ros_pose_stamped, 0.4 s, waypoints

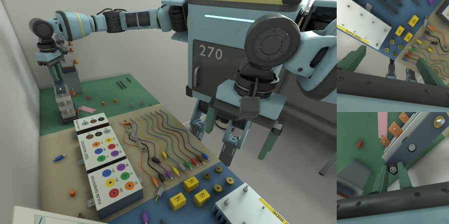R 435 -633 184, 0 -1 -100, 83 56 0, 21. L 393 180 268, 0 0 -100, 0 -100 0, 110. Base. Camera 712 235 529, -66 -50 -56, -63 78 4
right_pose: {position: {x: 0.4350, y: -0.6330, z: 0.1836}, orientation: {x: 0.466, y: 0.885, z: -0.002, w: 0.001}}
right_gripper: {position: 0.0209}
left_pose: {position: {x: 0.3930, y: 0.1797, z: 0.2678}, orientation: {x: 1.000, y: 0.000, z: 0.000, w: 0.000}}
left_gripper: {position: 0.1100}
base: {forward: 0.0000, left: 0.0000, turn_left: 0.000}

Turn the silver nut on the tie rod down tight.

right_pose: {position: {x: 0.4351, y: -0.6322, z: 0.1832}, orientation: {x: 0.469, y: 0.883, z: -0.002, w: 0.001}}
right_gripper: {position: 0.0000}
base: {forward: 0.0006, left: 0.0001, turn_left: 0.000}
